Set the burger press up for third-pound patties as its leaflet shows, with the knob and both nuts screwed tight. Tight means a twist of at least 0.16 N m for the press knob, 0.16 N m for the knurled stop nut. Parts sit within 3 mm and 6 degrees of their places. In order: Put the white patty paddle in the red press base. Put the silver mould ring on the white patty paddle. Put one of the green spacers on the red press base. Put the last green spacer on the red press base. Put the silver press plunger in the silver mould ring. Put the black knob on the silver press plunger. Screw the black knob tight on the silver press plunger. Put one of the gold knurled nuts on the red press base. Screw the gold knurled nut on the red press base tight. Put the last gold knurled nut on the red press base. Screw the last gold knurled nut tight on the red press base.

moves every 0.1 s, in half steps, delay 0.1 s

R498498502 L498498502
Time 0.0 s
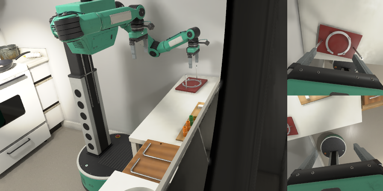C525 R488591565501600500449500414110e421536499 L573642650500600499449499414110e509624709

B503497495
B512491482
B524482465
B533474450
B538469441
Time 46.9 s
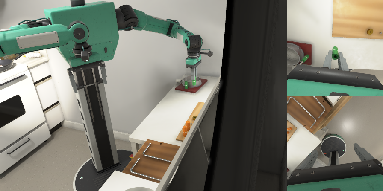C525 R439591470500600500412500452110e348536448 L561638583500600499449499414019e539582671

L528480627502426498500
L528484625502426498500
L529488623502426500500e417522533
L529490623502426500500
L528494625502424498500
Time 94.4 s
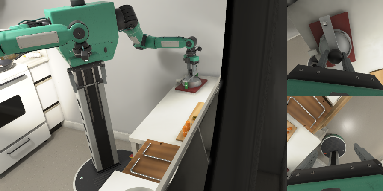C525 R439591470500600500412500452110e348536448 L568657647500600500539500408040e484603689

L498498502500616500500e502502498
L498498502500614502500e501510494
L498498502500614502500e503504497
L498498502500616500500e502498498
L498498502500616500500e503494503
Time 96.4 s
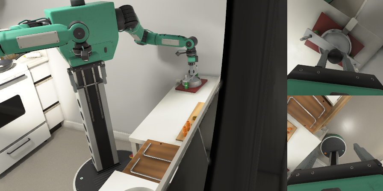C525 R439591471500600500412500452110e348536448 L568658647500600500515500599040e487595693

L496498501500500500511
L498498502
hold
L498498500500474498500
L498498500500430498500
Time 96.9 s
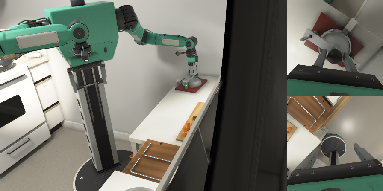C525 R439591471500600500412500452110e348536448 L568658647499600500515500599051e487595693

L498498500500400500500e483558466
L498496502500390500500
L498498502502390500500e485566454
L498498500502388498500
L498498500502388498500
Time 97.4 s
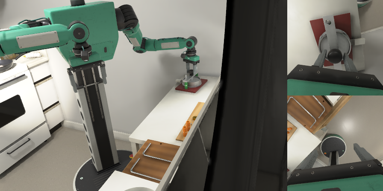C525 R439591470500600500412500452110e348536448 L568657647500600499442500582051e483610684

L498498502500390500500e496532471
L498500502500388500500e500510490
L498498502502388498500e502498500
L498498502502388498500e502496502
L498498502500388500500e502498502
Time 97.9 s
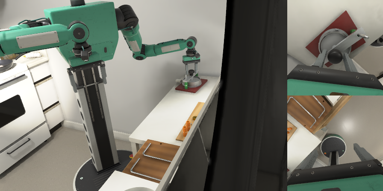C525 R439591471500600500412500452110e348536448 L568658647500600500402500479051e481617677

L498498500500390500500e502500500
L498498500500388498500e502502498
L498498500500388498500e500502498
L498498502500388498500e501504496
L498498502500390500500e501502496
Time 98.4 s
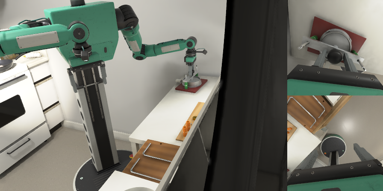C525 R439591470500600500412500452110e348536448 L568658647500600500471500404051e481618677

L498498502500390500500e502500500
L500498502500388498500e502498502
L498498500500388498500e500500500
L498498500500388498500e500500498
L498498502500390498500e500502498
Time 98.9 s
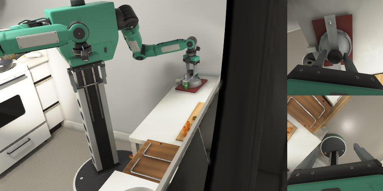C525 R439591470500600500412500452110e348536448 L568658647500600500569500428051e481618677

L498498502500388500500e503494507
L498498502500388500500e503494507
L498498502500388498500e499506494
L498498502500388498500
L498498500500412498500e497540458
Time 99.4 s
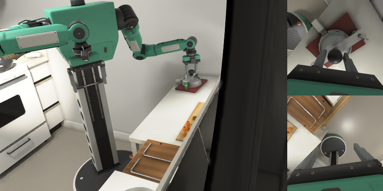C525 R439591471500600500412500452110e348536448 L568658647500600500597500524051e481618677

L498498500500460500500
L498498502
L498498502500500500500
hold
L498498500500500500460
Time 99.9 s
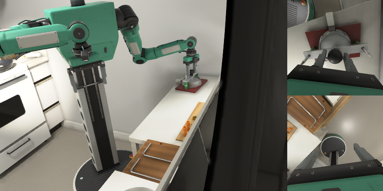C525 R439591471500600500412500452110e348536448 L568658647500600500580500560051e480623671

L498498500500500500460
L498498502500500500460
L498498502500500500490
L498498502500528500490
L498498502500574500490
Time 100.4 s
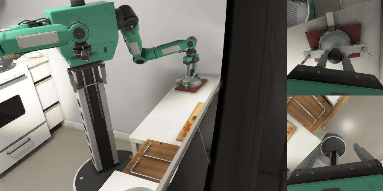C525 R439591470500600500412500452110e348536448 L568658647499600500580501560040e480623671

L498498502500608500500
L498498502498618500500e513428562
L498498502498618500500
L498500502500618502500
L498500502500618502500e516458530
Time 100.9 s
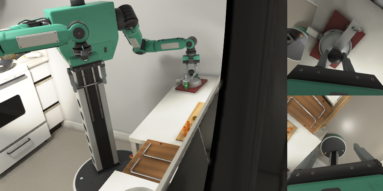C525 R439591471501600500412500452110e348536448 L568658647500600500596500471040e483608685

L498500502500618502500e509478514
L498500502500618500500e503492505
L498500502500618500500e502500498
L498500502500618500500e501506496
L498500502500618502500e502502498
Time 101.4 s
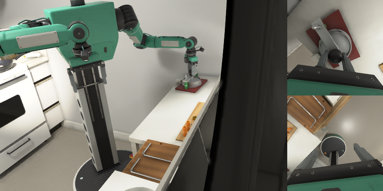C525 R439591470500600500412500452110e348536448 L568658647500600500516500401040e485601690

L498500500500618502500e502502498
L498500500500618502500e501504496
L498500502500620500500e502498500
L498500502500620500500e502498502
L498500502500618502500e500506498
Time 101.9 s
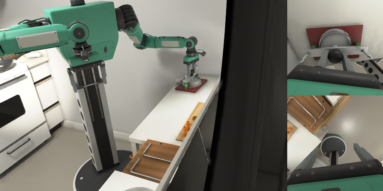C525 R439591471500600500412500452110e348536448 L568658647500600500418500443040e485601690

L498500500500618502500e502502498
L498500500500618500500e502496502
L498500502500620500500e500498500
L496500501500602502500e497512493
L496500501500572502500e499506496
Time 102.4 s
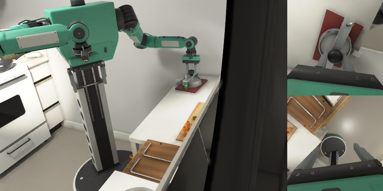C525 R439591471500600500412500452110e348536448 L568658647500600500413500549040e485601690

L496500501500552500500
L498500502500546500500e502500500
L496500501500540500500e497512493
L496500501500534500500
L496500501500524502500
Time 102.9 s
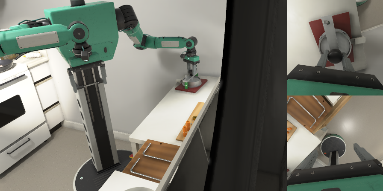C525 R439591471500600500412500452110e348537448 L568658647500600500449500586040e484603689

hold
L498498502500494498500
hold
hold
hold
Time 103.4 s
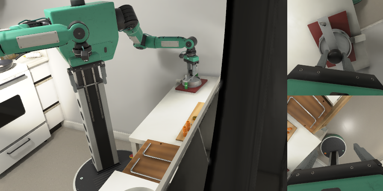C525 R439591471500600500412500452110e348536448 L568658647500600499454501589040e484602689

hold
L498498502500512500500
L498498502500522500500e500504498
L498498502500518500500
hold
hold
